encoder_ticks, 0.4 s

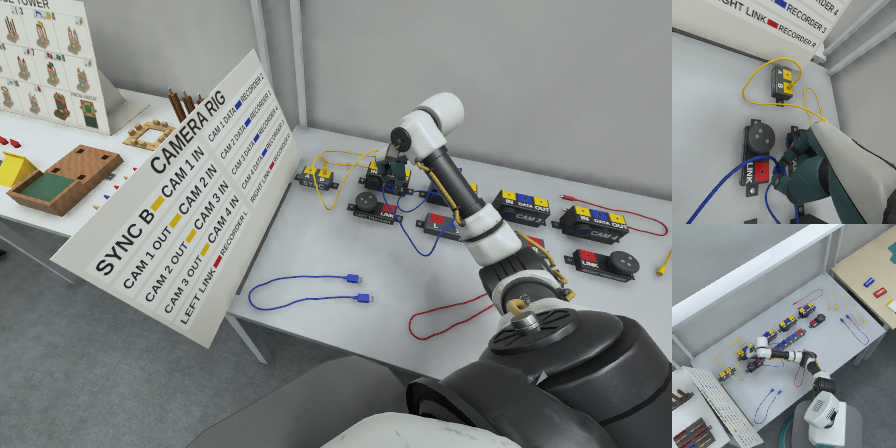R joints 20 43 106 45 -95 -2, 463 -419 885, -23 -11 -97, 95 21 -25, 0, tips 16 36 124, 16 57 126, 6 45 62, -10 43 56, -21 42 50. Torso joints 311. Base. Head -29 50. Camera 88 -42 1403, 52 -31 -80, -48 -88 3
2274,2541,3254,2564,970,2020,0,16,36,124,16,57,126,6,45,62,-10,43,56,-21,42,50,311,0,0,2048,1723,2613

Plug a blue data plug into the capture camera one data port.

2303,2466,3227,2333,954,2325,0,20,63,112,22,29,112,6,45,62,-10,43,55,-21,42,51,311,0,0,2048,1722,2613
